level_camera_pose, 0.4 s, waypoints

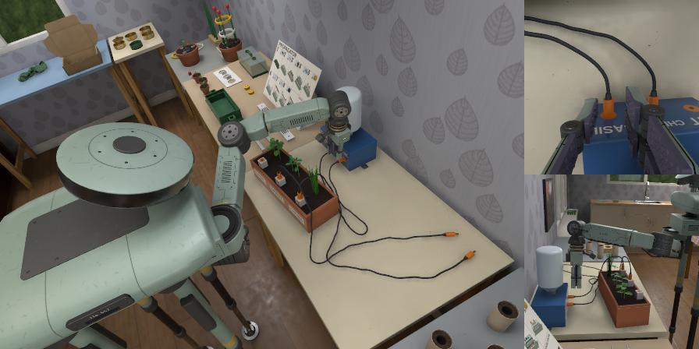R 111 890 930, -5 99 15, -41 -16 90, 28. Base. Camera 1001, -14 71 69, 98 20 0
R528723483495599515459484590028 B500500500

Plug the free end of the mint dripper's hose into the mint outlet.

R538706469497599511473488595028
